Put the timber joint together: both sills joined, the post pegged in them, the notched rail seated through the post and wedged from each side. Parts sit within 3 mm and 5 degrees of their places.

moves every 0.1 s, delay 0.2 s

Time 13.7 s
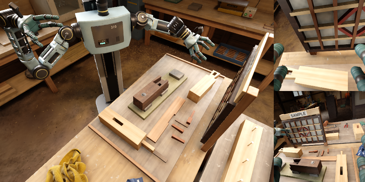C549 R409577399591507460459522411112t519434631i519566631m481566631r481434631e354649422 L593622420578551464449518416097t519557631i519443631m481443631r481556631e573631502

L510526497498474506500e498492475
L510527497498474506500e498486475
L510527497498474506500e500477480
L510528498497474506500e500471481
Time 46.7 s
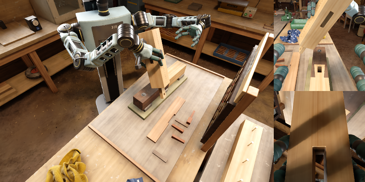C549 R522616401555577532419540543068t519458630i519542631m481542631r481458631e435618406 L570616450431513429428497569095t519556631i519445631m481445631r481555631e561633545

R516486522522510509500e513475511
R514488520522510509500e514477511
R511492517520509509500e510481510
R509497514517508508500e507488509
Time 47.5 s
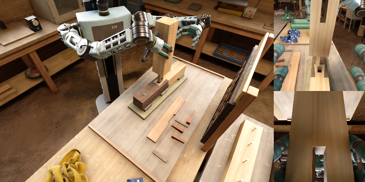C549 R532611413550569552426502568068t519458630i519542631m481542631r481458631e441609411 L570616450431513429428497569095t519556631i519445631m481445631r481555631e561633545

R498505501
hold
hold
hold
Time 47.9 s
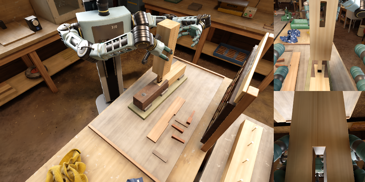C549 R532614413550568553427499569068t519458630i519542631m481542631r481458631e441610410 L570616450431513429428497569095t519556631i519445631m481445631r481555631e561633545

R497498501
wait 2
R497499501501500499500
R497500501
R497502502501500498500
R497503502501500498500
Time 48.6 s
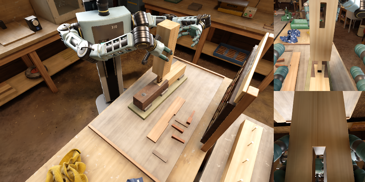C549 R532615413550568554427500569068t519458630i519542631m481542631r481458631e441611410 L570616450431513429428497569095t519556631i519445631m481445631r481555631e561633545

R497505502
R497505501
R497505501
R497505501
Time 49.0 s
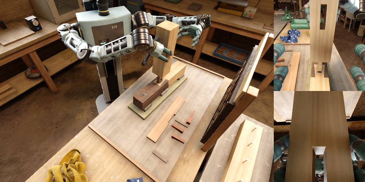C549 R532616414551567554427500569068t519458630i519542631m481542631r481458631e440613409 L570616450431513429428497569095t519556631i519445631m481445631r481555631e561633545

R497503501
R497502501
hold
hold
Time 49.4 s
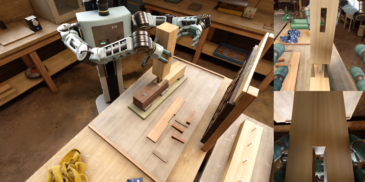C549 R532618414551567554427500569068t519458630i519542631m481542631r481458631e439615409 L570616450431513429428497569095t519556631i519445631m481445631r481555631e561633545

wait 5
R497498501
hold
hold
hold
R497499501
R497502501
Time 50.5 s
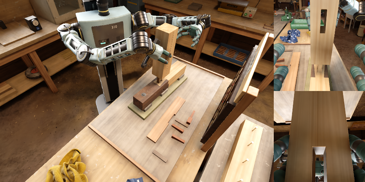C549 R532619414551567554427500569068t519458630i519542631m481542631r481458631e439615409 L570616450431513429428497569095t519556631i519445631m481445631r481555631e561633545

R497507501
R498511501
R498513501
R498514501
R497514501501500500500
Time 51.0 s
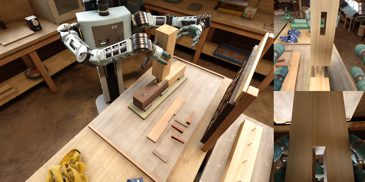C549 R532622414551567554427500569068t519458630i519542631m481542631r481458631e438618408 L570616450431513429428497569095t519556631i519445631m481445631r481555631e561633545

R497513501
R497514501
R498515501
R498516501
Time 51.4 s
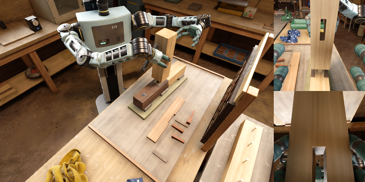C549 R532626414551567554427500569068t519458630i519542631m481542631r481458631e437621408 L570616450431513429428497569095t519556631i519445631m481445631r481555631e561633545

R498516501
R497514501
R497511501
R497507501
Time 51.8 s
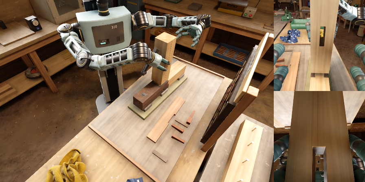C549 R532632414551567554427500569068t519458630i519542631m481542631r481458631e436624408 L570616450431513429428497569095t519556631i519445631m481445631r481555631e561633545

R498504501
hold
hold
hold
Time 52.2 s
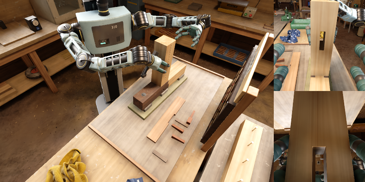C549 R532635414551567554427500569068t519458630i519542631m481542631r481458631e436626408 L570616450431513429428497569095t519556631i519445631m481445631r481555631e561633545

hold
R498501501500500500500t500515499i500476497m500476497r500523497 L498499501
Rt500499500i500499500m500501500r500501500
Rt500498500i500502500m500502500r500498500
Rt500496500i500504500m500504500r500496500
R498501501t500491500i500510500m500510500r500491500
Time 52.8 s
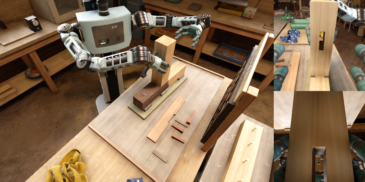C549 R532635414551567554427500569071t519456630i519543631m481543631r481456631e436626408 L570616450431513429428497569095t519556631i519445631m481445631r481555631e561633545

Rt500491500i500510500r500491500
Rt500494500i500507500m500507500r500494500
Rt500499501r500498500
Rm500501500
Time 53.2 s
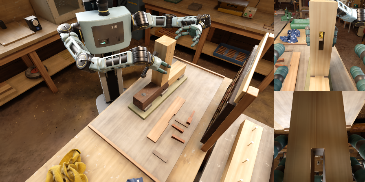C549 R532635414551567554427500569089t519447630i519551631m481551631r481448631e436626408 L570616450431513429428497569095t519556631i519445631m481445631r481555631e561633545

Rr500501500
Rt500501500
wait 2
R496497499t500497500i500503500m500503500r500497500
R494494496
R489488491
R485482487
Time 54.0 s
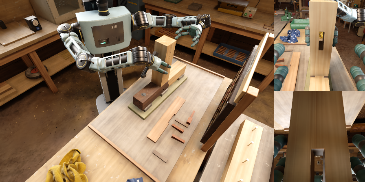C549 R532635414551567554427500569091t519446631i519554631m481554631r481446631e436626408 L570616450431513429428497569095t519556631i519445631m481445631r481555631e561633545

R479475483
R474471481
R466469484
R458467490
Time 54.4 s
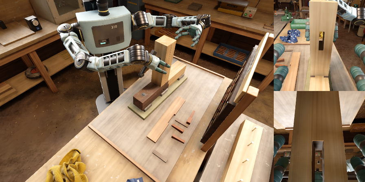C549 R527630409551567554427500569095t519445631i519555631m481555631r481445631e433623405 L570616450431513429428497569095t519556631i519445631m481445631r481555631e561633545

R448467498
R439466505
R433467510e460508485
R430467513e460509488
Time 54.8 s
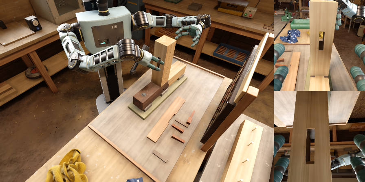C549 R515620406552567554428500569095t519445631i519555631m481555631r481445631e423622400 L570616450431513429428497569095t519556631i519445631m481445631r481555631e561633545

R429467514e456503489
R429467515e452494489
R428467515e447488491
R428466516e445484494
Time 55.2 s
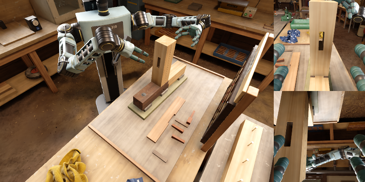C549 R494609409552567553428501569095t519445631i519555631m481555631r481445631e409624396 L570616450431513429428497569095t519556631i519445631m481445631r481555631e561633545

R428467516
R428467516e450481500
R428467515e448481504
R429466515
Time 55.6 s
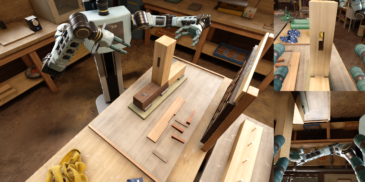C549 R473599414552567553428501569095t519445631i519555631m481555631r481445631e393619395 L570616450431513429428497569095t519556631i519445631m481445631r481555631e561633545

R433467514
R438471514
R451477511
R464483508
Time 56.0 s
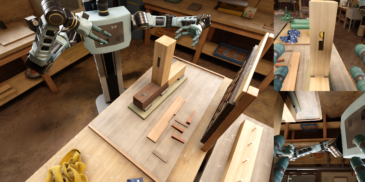C549 R452589418552567553428501569095t519445631i519555631m481555631r481445631e378614397 L570616450431513429428497569095t519556631i519445631m481445631r481555631e561633545

R478490505
R488495503
hold
hold
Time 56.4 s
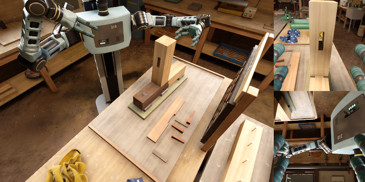C549 R441584420552567554428500569095t519445631i519555631m481555631r481445631e374613399 L570616450431513429428497569095t519556631i519445631m481445631r481555631e561633545

hold
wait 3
R500500500
hold
hold
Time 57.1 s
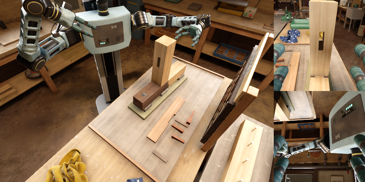C549 R440584420551567554427500569095t519445631i519555631m481555631r481445631e374613399 L570616450431513429428497569095t519556631i519445631m481445631r481555631e561633545

R499500501
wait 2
B500499504
B502497515
B504495530
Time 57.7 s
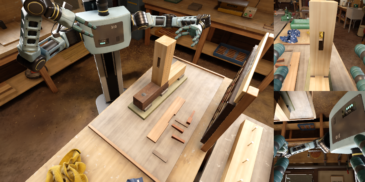C549 R441584420551567554427500569095t519445631i519555631m481555631r481445631e374613398 L570616450431513429428497569095t519556631i519445631m481445631r481555631e561633545

B505492546
B507490558
B508489566
B509488571
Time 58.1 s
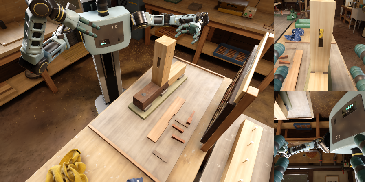C549 R447584418545567559421500561095t519445631i519555631m481555631r481445631e385613387 L573616461439513422421497561095t519556631i519445631m481445631r481555631e553633556

B508488571
B508488568
B507490559
B506492548
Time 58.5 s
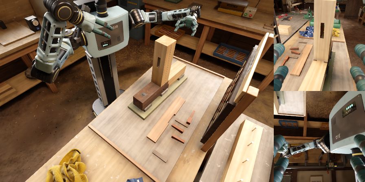C549 R461584415532567567410500543095t519445631i519555631m481555631r481445631e407613372 L576616482456513411410497544095t519556631i519445631m481445631r481555631e536633572

B504494534
B502497519
B501498510
B500497516
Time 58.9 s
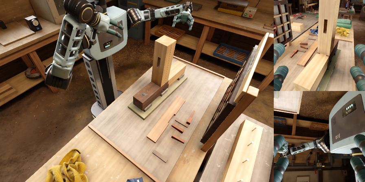C549 R470584414523567571405500531095t519445631i519555631m481555631r481445631e420613366 L575616496468513406405497532095t519556631i519445631m481445631r481555631e526633578

B501493531
B502490548
B502488560
B502486568
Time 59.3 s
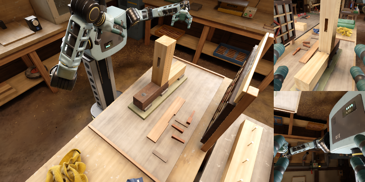C549 R474584415519567572403500525095t519445631i519555631m481555631r481445631e429613363 L573616504474513404403497526095t519556631i519445631m481445631r481555631e517633583

B503485571
B503486571
B503487566
B502489558
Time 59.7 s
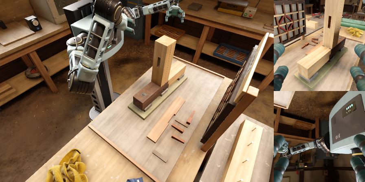C549 R485584418504567574400500505095t519445631i519555631m481555631r481445631e452613358 L565616525494513401400497506095t519556631i519445631m481445631r481555631e493633592

B502491545
B501494530
B500497514
B499498510
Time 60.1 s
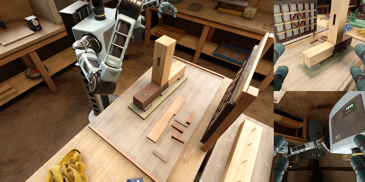C549 R494584422492567574401500490095t519445631i519555631m481555631r481445631e468613357 L555616540509513401401497490095t519556631i519445631m481445631r481555631e477633595

B499496520
B498492537
B497490552
B496487562
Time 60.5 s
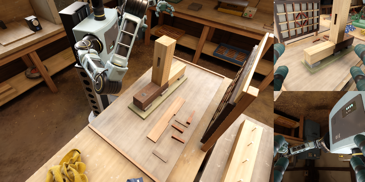C549 R496584424488567574401500484095t519445631i519555631m481555631r481445631e474613358 L551616545515513402401497485095t519556631i519445631m481445631r481555631e468633595

B496486569
B497485572
B497486571
B497487565
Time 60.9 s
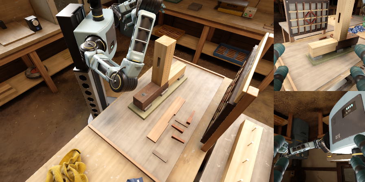C549 R502584431475567570406500466095t519445631i519555631m481555631r481445631e494613363 L534616560532513406406497467095t519556631i519445631m481445631r481555631e442633595

B497489555
B498492542
B498495526
B499498510
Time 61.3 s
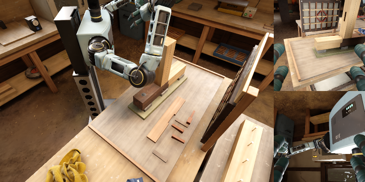C549 R507584439463567564413500450095t519445631i519555631m481555631r481445631e510613370 L515616572549513414413497450095t519556631i519445631m481445631r481555631e420633590

hold
hold
hold
hold
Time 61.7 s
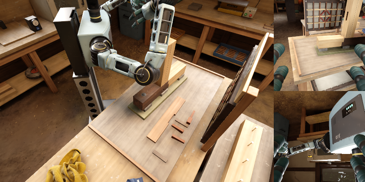C549 R507584441461567563415500447095t519445631i519555631m481555631r481445631e511613371 L511616574551513415415497448095t519556631i519445631m481445631r481555631e418633589

R499499499t500501500i500499500m500499500r500501500
R500494499t500511500i500488500m500489500r500512500
R503488500500501500500
R511478500500504501500t500511500i500489500m500489500r500511500e501479504
R521470501500507502500t500511500i500489500m500489500r500511500e501473506
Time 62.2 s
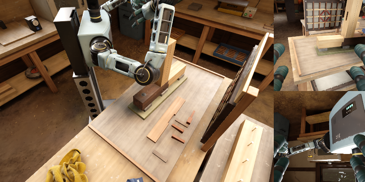C549 R507583441461567563415500447085t519450631i519551631m481551631r481449631e512612372 L511616574551513415415497448095t519556631i519445631m481445631r481555631e418633589

R535468502501512504500t500511500i500489500m500489500r500512500e499468505
R547471501500516504500t500511500i500489500m500489500r500512500e498469506
R559483498500520504500t500511500i500488500m500489500r500512500e499476506
R565496494498522504500t500505500i500495500m500490500r500505500e499484505
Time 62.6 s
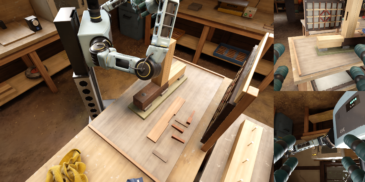C549 R515575442464566566411497454058t519464631i519538631m481538631r481463631e512603373 L511616574551513415415497448095t519556631i519445631m481445631r481555631e418633589

R567509490497523504500t500505500i500495500m500495500r500505500e495489498
R566520486496523504500t500502499m500498499e495494495
R563529480495522503500t500507498i500491498m500493498r500509498
R559536476493522502500t500501500i500499500m500499500r500501500
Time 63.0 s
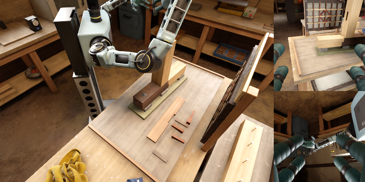C549 R535573441475566571404492474043t519471631i519530631m481529632r481471631e511598374 L512616574551513415415497448095t519556631i519445631m481445631r481555631e418633589

R555542472492520501500i500499500m500499500r500501500
R551546469491519501500r500498501
R546548465490518501500r500499500
R541551463489517501500
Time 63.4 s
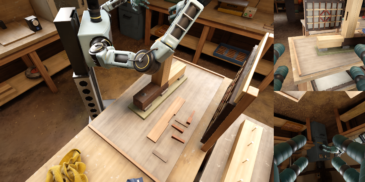C549 R553584434489570571401488496037t519474631i519527631m481527631r481474631e510600372 L512616574551513415415497448095t519556631i519445631m481445631r481555631e418633589

R537552460489516501500
R533554458488515501500
R528555456488514501500
R524555455487514501500
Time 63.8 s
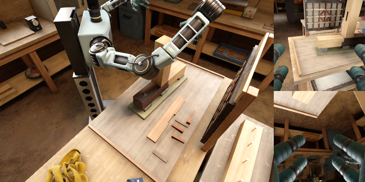C549 R567599423499577564402487515038t519473631i519527631m481527631r481473631e509604369 L512616574551513415415497448095t519556631i519445631m481445631r481555631e418633589

R520555453487513501500
R517555452487512502500
R513555451486510502500
R510555450486510502500
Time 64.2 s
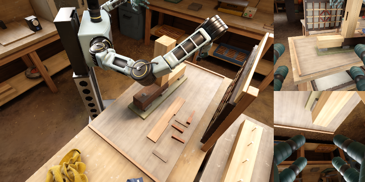C549 R575616409507584553406488531038t519473631i519527631m481527631r481473631e506609364 L512616574551513415415497448095t519556631i519445631m481445631r481555631e418633589

R507555450486509502500
R504555450486509502500
R501554449486508502500
R499555449486507503500
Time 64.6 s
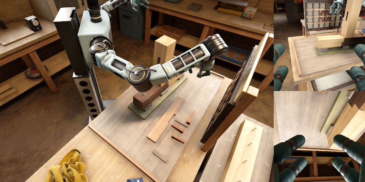C549 R579634393509591540410491542038t519473631i519527631m481527631r481473631e503613361 L512616574551513415415497448095t519556631i519445631m481445631r481555631e418633589

R497555450486506503500
R495556451486506503500
R493557453487505503500
R491559456488505502500
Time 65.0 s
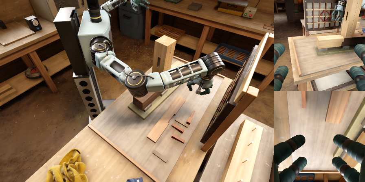C549 R579651378509596526413494549038t519473631i519527631m481527631r481473631e499616357 L511616574551513415415497448095t519556631i519445631m481445631r481555631e418633589

R491558462490504502500
R492554469491503502500
R494544478
R496533486496501501500
